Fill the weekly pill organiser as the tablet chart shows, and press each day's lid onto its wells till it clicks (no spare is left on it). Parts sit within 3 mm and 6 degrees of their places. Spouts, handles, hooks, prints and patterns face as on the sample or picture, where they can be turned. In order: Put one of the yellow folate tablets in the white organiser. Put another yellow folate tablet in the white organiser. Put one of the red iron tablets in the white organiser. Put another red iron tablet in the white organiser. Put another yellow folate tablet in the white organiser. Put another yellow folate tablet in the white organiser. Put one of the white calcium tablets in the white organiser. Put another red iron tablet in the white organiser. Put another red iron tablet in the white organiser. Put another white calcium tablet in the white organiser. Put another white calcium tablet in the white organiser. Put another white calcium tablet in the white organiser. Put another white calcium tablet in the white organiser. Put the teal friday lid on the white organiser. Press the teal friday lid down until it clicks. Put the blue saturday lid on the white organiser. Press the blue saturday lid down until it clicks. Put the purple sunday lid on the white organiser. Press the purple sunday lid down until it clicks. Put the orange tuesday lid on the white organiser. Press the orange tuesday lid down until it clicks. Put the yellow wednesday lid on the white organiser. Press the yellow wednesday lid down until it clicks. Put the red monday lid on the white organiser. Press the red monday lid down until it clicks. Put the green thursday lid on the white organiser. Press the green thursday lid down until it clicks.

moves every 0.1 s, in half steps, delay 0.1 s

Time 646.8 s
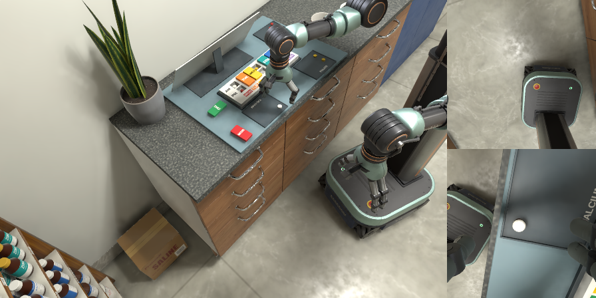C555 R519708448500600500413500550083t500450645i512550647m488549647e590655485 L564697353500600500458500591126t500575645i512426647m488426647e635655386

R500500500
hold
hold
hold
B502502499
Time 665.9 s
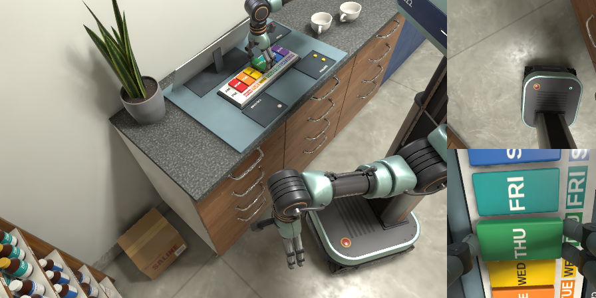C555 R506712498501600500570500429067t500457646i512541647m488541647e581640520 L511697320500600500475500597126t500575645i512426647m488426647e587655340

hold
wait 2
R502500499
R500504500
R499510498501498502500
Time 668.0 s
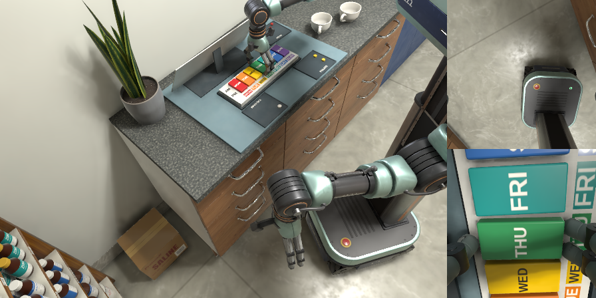C555 R505715497500600500571500430074t500452646i512544646m488543646e581643517 L511697320500600500475500597126t500575645i512426647m488426647e587655340

R504494500i500503501
R506486499i500503501
R505474497i500501500m500502500
R508466494m500500499
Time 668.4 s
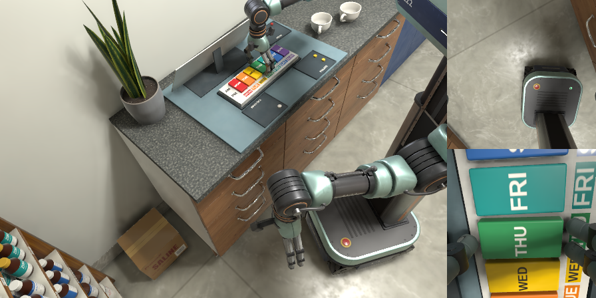C555 R505714497500600500571500430077t500452646i512547647m488547647e581642518 L511697320500600500475500597126t500575645i512426647m488426647e587655340

R521474480497500499500i500499500
R537486468496500497500m500499500
R542498463496502497500
R535502467496502497500
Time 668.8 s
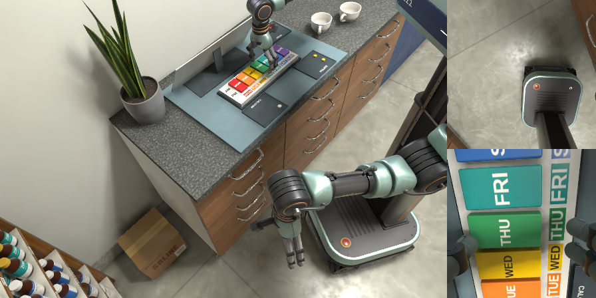C555 R510709493501600499571499430077t500452646i512546647m488546646e584640521 L511697321500600500475500597126t500575645i512426647m488426647e587655340

R523512479
R510522493
R504528498
R502532499
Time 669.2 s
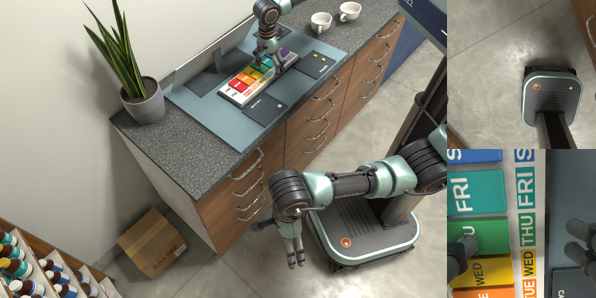C555 R513712489502600498570497429077t500452645i512546647m488546647e586642519 L511697320500600500475500597126t500575645i512426647m488426647e587655340

R502536499
R501536502t500500501
R499534503
Rt500502502
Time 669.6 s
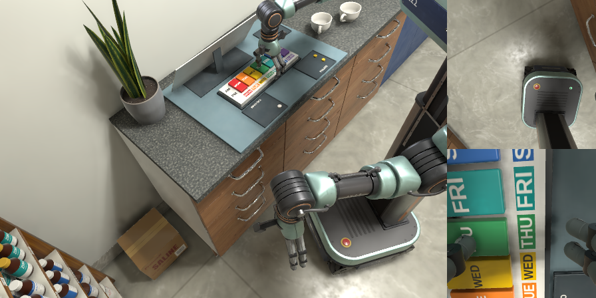C555 R514713489498600501570503429078t500451644i512546647m488546647e587644517 L512697320500600500475500597126t500575645i512426647m488426647e586655340

hold
Rt500502503
R499530503t500502503
R499520503
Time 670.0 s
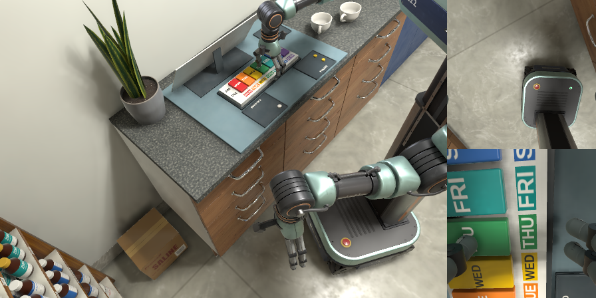C555 R514713489497600503570504428077t500452645i512546647m488546647e588644517 L512697320500600500475500597126t500575645i512426647m488426647e586655340

R499510503
R499494503
R501478502
R502462499
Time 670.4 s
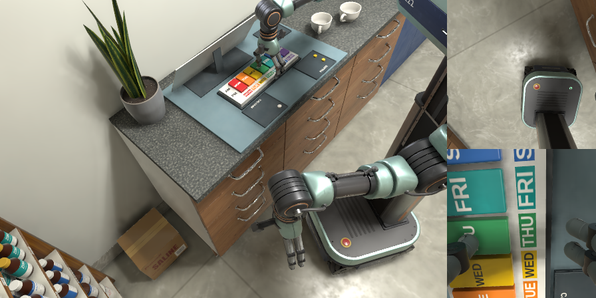C555 R513712489500600500570500429076t500453647i512546647m488546647e587643518 L511697320500600500475500597126t500575645i512426647m488426647e586655340

R507448496t500495499i500505500m500505500
R525428487t500492499i500507500m500507500
R541416475501500502500
R559420461504498503500t500496499
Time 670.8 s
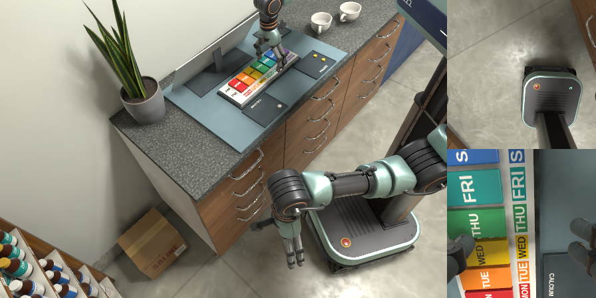C555 R516700488501600498570498429086t500448646i512551647m488551647e584634526 L511697320500600500475500597126t500575645i512426647m488426647e586655340

R567438455
R555460463
R533482476500500500500
R515494490
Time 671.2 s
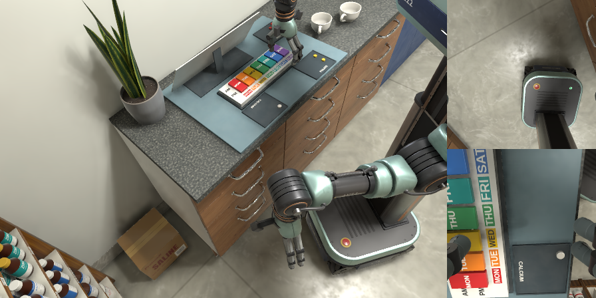C555 R527689480500600500571500429090t500446645i512553647m488553647e583620535 L511697320500600500475500597126t500575645i512426647m488426647e586655340

R507498496
hold
hold
hold
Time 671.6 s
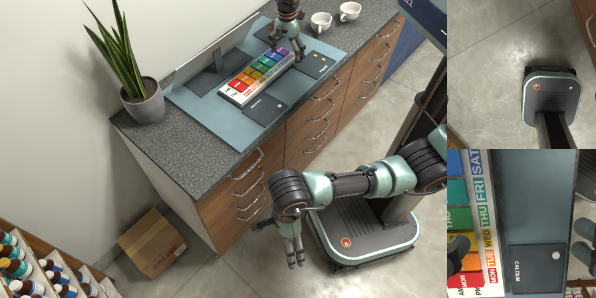C555 R528689479500600500571500429090t500446645i512553647m488553647e584621535 L511697320500600500475500597126t500575645i512426647m488426647e586655340

hold
hold
hold
hold
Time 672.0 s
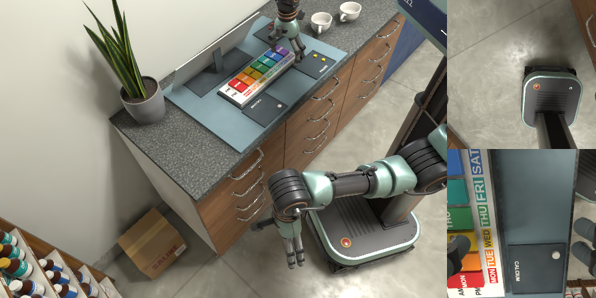C555 R528689479500600500571500429090t500446645i512553647m488553647e584621535 L511697320500600500475500597126t500575645i512426647m488426647e587655340

hold
hold
hold
hold
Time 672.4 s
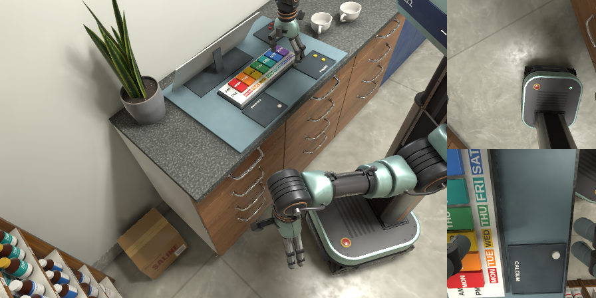C555 R528689479500600500571500429090t500446645i512553647m488553647e584621535 L511697320500600500475500597126t500575645i512426647m488426647e587655340

done
